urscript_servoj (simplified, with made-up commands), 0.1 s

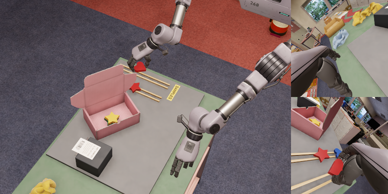R joints -46 34 106 -20 -46 85, 220 -491 89, 0 -4 -100, 71 -71 3, 48, tips 14 14 125, 23 78 126, 5 76 125, -12 41 57, -27 38 53. L joints 53 -23 10 139 34 -138, 624 -90 107, 0 0 -100, -100 0 0, 96, tips 15 12 123, 26 -105 124, 5 -106 125, -11 -40 66, -27 -37 59. Torso joints 727. Base. Camera 1505 107 1595, -58 -25 -77, -45 89 6
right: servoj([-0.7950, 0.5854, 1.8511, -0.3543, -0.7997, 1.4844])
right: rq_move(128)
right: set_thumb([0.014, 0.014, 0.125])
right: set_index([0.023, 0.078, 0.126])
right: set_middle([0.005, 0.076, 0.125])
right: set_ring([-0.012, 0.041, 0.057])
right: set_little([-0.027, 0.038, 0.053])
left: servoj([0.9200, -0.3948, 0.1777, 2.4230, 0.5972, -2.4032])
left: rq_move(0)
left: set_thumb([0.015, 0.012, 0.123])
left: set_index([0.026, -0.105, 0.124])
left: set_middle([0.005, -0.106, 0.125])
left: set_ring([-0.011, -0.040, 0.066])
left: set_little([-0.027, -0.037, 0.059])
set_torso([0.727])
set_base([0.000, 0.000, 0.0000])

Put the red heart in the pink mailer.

right: servoj([-0.7477, 0.6517, 1.9566, -0.3511, -0.9947, 1.4437])
right: rq_move(168)
right: set_thumb([0.016, 0.033, 0.122])
right: set_index([0.022, 0.069, 0.124])
right: set_middle([0.005, 0.066, 0.123])
right: set_ring([-0.011, 0.041, 0.057])
right: set_little([-0.027, 0.039, 0.052])
left: servoj([0.9208, -0.3954, 0.1760, 2.4220, 0.5972, -2.4016])
